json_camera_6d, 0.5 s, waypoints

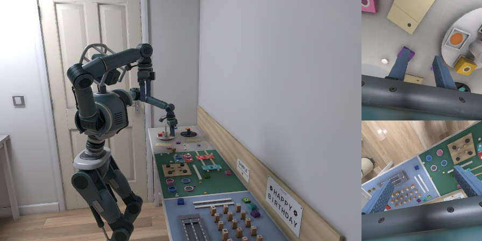R -163 -113 1263, 0 96 28, 8 -27 96, 110. L -64 104 2096, 8 95 31, -28 -28 92, 43. Base. Camera 1551, 0 -96 -27
{"right": {"position": [-0.163, -0.113, 1.263], "rotation": [-0.996, -0.022, 0.081, 0.084, -0.274, 0.958], "gripper": 0.110}, "left": {"position": [-0.064, 0.104, 2.096], "rotation": [-0.956, 0.163, -0.245, -0.282, -0.275, 0.919], "gripper": 0.043}, "base": [0.000, 0.000, 0.000]}

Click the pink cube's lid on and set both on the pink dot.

{"right": {"position": [-0.163, -0.113, 1.263], "rotation": [-0.996, -0.022, 0.081, 0.084, -0.275, 0.958], "gripper": 0.110}, "left": {"position": [-0.088, 0.144, 1.977], "rotation": [-0.912, 0.269, -0.310, -0.379, -0.258, 0.889], "gripper": 0.043}, "base": [0.000, 0.000, 0.000]}
